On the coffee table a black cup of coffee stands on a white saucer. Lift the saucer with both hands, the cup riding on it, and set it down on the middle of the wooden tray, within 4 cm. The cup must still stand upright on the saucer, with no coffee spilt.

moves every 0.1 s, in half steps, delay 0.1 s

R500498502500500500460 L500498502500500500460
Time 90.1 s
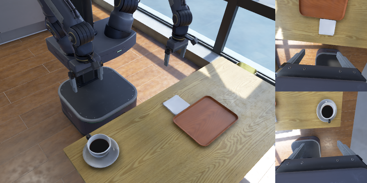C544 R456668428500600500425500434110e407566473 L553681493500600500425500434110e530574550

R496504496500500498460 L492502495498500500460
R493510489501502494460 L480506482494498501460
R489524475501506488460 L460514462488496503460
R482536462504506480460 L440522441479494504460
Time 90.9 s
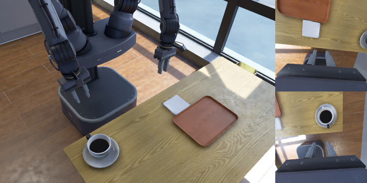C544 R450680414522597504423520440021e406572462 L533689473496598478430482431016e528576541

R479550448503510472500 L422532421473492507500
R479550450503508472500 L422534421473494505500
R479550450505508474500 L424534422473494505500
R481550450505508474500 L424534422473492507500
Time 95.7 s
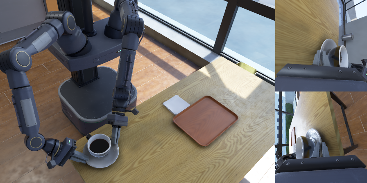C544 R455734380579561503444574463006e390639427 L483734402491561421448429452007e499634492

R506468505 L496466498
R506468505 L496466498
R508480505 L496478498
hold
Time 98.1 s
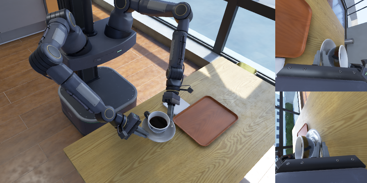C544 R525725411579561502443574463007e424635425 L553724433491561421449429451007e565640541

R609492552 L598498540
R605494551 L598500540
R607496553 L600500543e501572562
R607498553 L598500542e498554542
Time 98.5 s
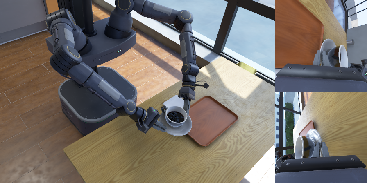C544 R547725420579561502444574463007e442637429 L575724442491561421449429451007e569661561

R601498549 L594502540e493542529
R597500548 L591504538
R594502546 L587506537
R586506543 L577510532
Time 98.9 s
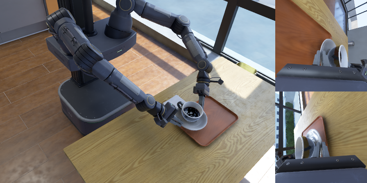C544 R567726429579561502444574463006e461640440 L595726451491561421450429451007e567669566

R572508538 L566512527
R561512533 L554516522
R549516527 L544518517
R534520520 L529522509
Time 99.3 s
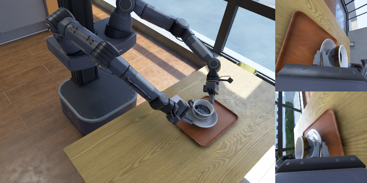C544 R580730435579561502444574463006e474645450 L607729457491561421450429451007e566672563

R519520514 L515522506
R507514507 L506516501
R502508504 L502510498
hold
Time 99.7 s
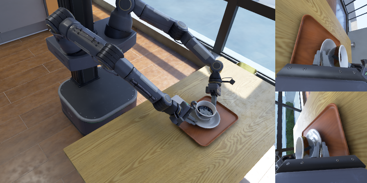C544 R583733436579561502444574463006e476650454 L610733458492560420449428452007e564674560

hold
hold
hold
hold
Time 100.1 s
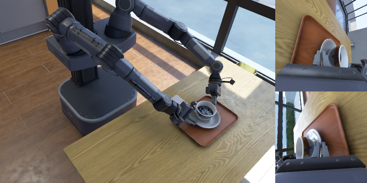C544 R583733436580560502444575463006e476650454 L610733458492559420449428452007e564675560

R498498500500500500500 L498498500500500500500
hold
hold
hold
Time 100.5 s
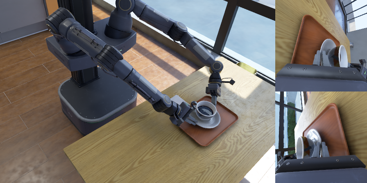C544 R583733436580559503446576464006e475651453 L610733458491558419450427453007e564675560

R498498500500500500500 L498498500500500500500
hold
hold
hold
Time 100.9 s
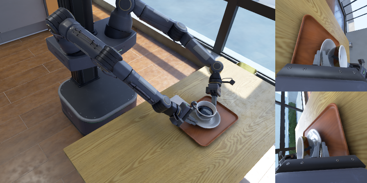C544 R583733436581558504447577464006e475652452 L610733458491557419451426454006e564675560

R498498502
R498498502498502502510 L498498500502500496510
R498498502498502502508 L498498502502500496509
hold
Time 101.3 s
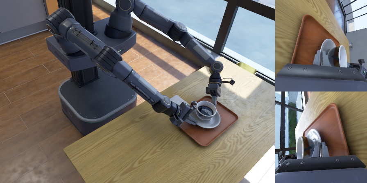C544 R583733436582558504447577464006e474652452 L610733458491557418451426454006e564675560

hold
L500496500
R496498500500500502500
R494498501500500504500 L498496502502500498500
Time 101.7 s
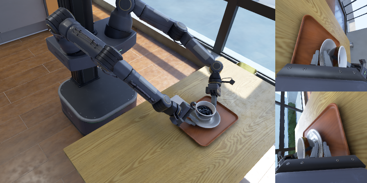C544 R583733436581559503446576464014e475651453 L610733458491558419450427453015e564675560

R488496503497500506500 L497496508506500497500
R477490504497500506500 L498488518506502497500
R466474502 L499474528504502496500
R457462504500500502500 L498462538
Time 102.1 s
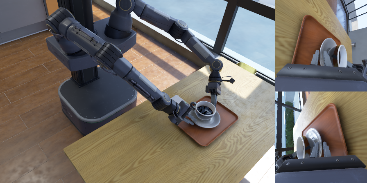C544 R579731437579562502443573463014e473645450 L610731461492561421448430451015e566672565

R453452505 L494452542
R455446509 L491448543
R457446510 L490446539
R461448510 L488448535
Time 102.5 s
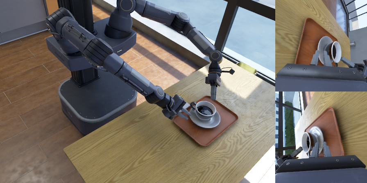C544 R570720438578562502443573463014e463634441 L609721470492561421448430451015e569665578

R469460509 L487458525
R479474506 L490472515e502488520
R490488503 L495486508e499500508
hold
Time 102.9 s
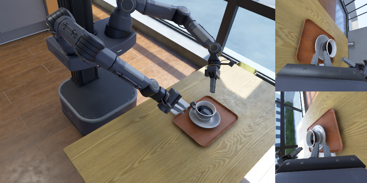C544 R566715439578562502443573463014e458629439 L608715473492561421448430451015e570661583

hold
hold
hold
hold
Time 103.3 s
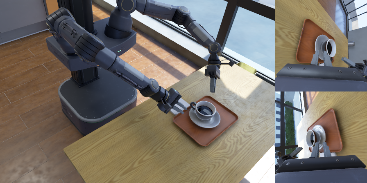C544 R566715439578562502443573463014e458629439 L608715474492561421448430451015e570662583

R496498500 L496496498
hold
hold
hold
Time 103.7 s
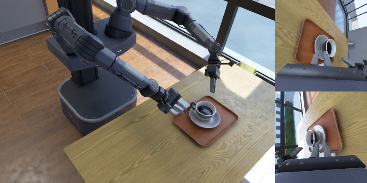C544 R565715439578562502443573463014e458629438 L607714473492561421448430451015e570661583

hold
hold
hold
hold
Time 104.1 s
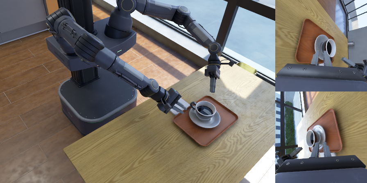C544 R565715439578562502443573463014e458629438 L607714473492561421448430451015e570661583

hold
hold
hold
hold
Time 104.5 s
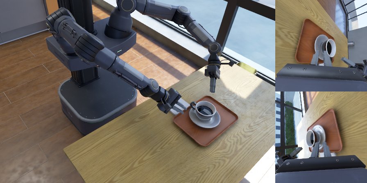C544 R565715439578562502443573463014e458629438 L607714473492561421448430451015e570661583

hold
hold
hold
hold
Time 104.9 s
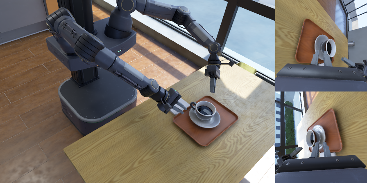C544 R565715439578562502443573463014e458629438 L607714473492561421448430451015e570661583

done
